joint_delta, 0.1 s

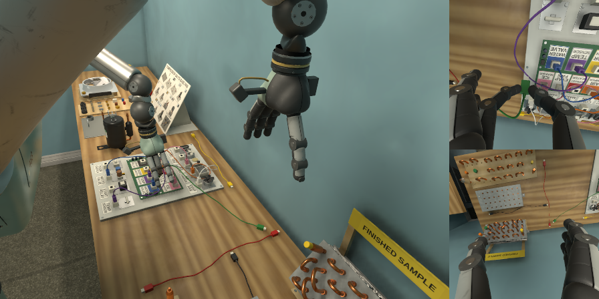R joints 141 20 -127 94 -72 46 65, 540 -146 522, 0 0 -100, 0 100 0, 126, tips 0 -75 145, 23 74 147, 0 74 147, -23 74 147. L joints 94 76 -122 122 -55 -16 45, 401 354 160, 14 -9 -99, -7 99 -10, 9, tips 0 16 144, 23 -78 145, 0 -11 146, -23 -86 142. Torso joints 926. Base. Camera 262 -539 807, 34 78 -53, 92 -38 5

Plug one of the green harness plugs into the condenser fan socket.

R500500500500500500500500 L487585506481584466373491t500478490i500501500m500531482r500498499 B500500500
